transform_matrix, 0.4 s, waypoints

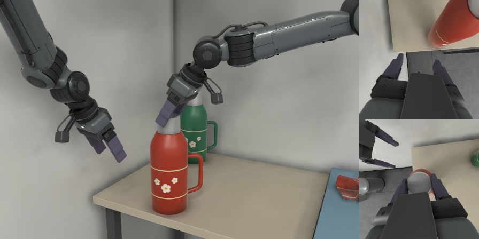R 147 79 262, 17 50 -85, 95 -32 0, 61. L 96 228 179, 38 -29 -88, -60 -80 0, 80. Base. Camera -706 -38 475, 96 10 -24, 10 -100 0
right matrix: 0.269 0.948 0.170 0.147 0.803 -0.318 0.504 0.079 0.532 0.001 -0.847 0.262; gripper: 0.061
left matrix: 0.700 -0.604 0.381 0.096 -0.531 -0.797 -0.288 0.228 0.477 -0.001 -0.879 0.179; gripper: 0.080
base: 0.000 0.000 0.000

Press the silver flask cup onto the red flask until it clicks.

right matrix: 0.271 0.948 0.167 0.147 0.807 -0.318 0.498 0.079 0.525 -0.001 -0.851 0.262; gripper: 0.081
left matrix: 0.700 -0.604 0.381 0.096 -0.531 -0.797 -0.288 0.227 0.477 -0.001 -0.879 0.179
